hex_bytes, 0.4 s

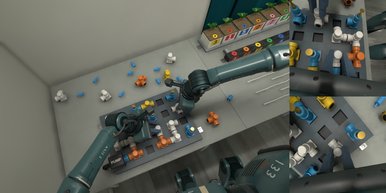R 99 733 313, -21 98 3, 14 0 99, 20. L 2 728 212, 60 79 13, 21 0 -98, 20. Base. Camera 798, -6 90 44, 100 6 0

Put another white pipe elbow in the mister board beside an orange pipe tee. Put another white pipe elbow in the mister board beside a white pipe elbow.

800800800800800800D7A7DF80182D800800800D81800800800
